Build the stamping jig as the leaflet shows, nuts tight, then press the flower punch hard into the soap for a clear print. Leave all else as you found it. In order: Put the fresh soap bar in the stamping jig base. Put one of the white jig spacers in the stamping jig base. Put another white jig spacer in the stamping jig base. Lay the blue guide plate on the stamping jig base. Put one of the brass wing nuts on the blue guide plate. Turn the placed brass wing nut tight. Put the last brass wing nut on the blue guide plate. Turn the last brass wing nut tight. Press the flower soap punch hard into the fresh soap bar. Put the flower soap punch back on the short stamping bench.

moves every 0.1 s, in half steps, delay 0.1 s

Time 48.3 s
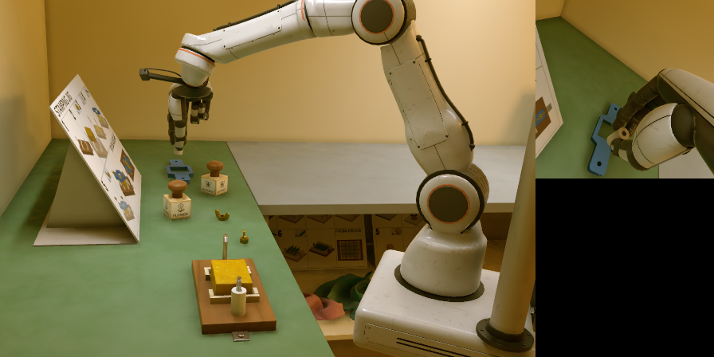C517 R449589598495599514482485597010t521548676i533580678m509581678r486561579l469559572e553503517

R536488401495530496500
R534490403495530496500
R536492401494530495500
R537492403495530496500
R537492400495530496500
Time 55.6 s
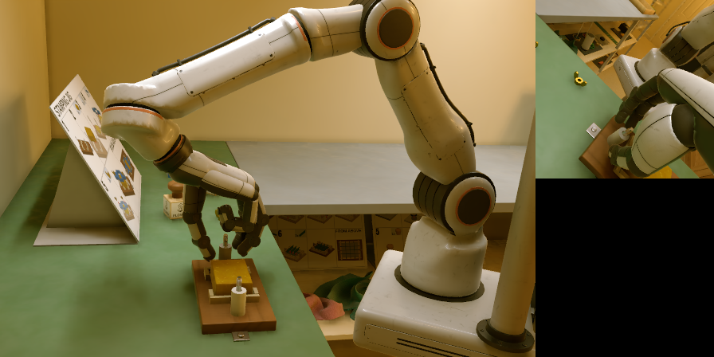C517 R488603473511599502589489543036t521538676i534595678m509595678r486557589l469556581e545507483

Rr500500503
Rr500500503
Rl501499501
R501494502t500495500i500504500m500504500
R501478502t500490500i500510500m500510500r500500501
R501462504t500485500i500515500m500515500
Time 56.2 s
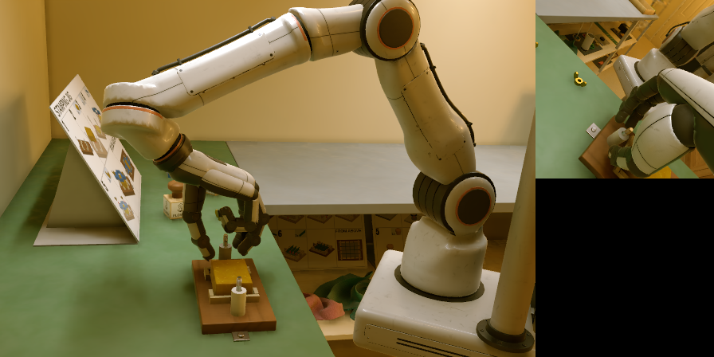C517 R488602473511599502589489543041t521536677i534597678m509598678r486557593l470555584e545507483

R498452514501494502500t500483500i500517500m500517500
R491454529501486502500t500485500i500514500m500514500
R480458548500476500500
R474462564500468500500
R473460573500464500500
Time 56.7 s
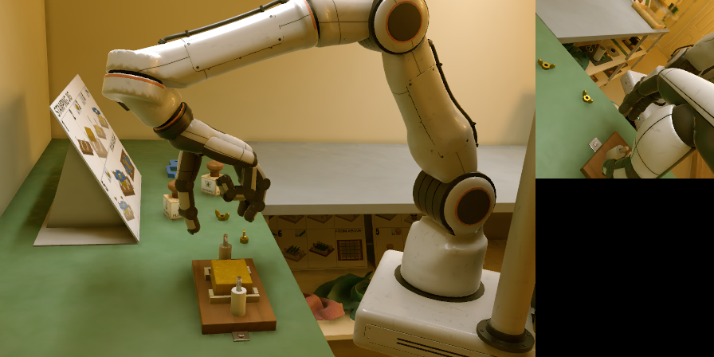C517 R484590481510599503583490555082t521515677i534618678m509618678r486557594l470555585e549505485

R476456573501464502500
R477452572503464500500
R480450573503462500500
R479452571501462502500
R480452573502462503500
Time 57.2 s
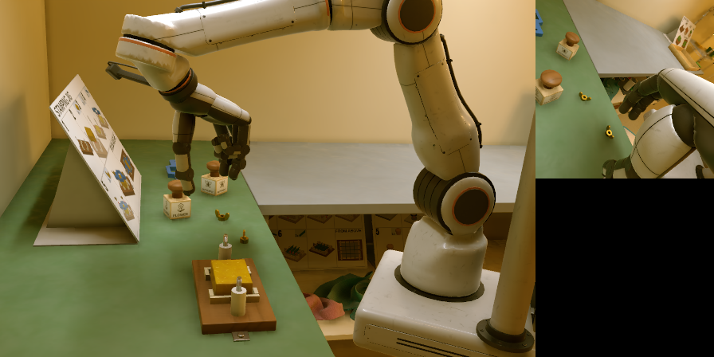C517 R477578500508600505559491580083t521514677i534618678m509619678r486557594l470555585e555501490

R480452573502464503500
R482450571501464502500
R481450574501464502500
R483454573501464502500
R482454576502462503500
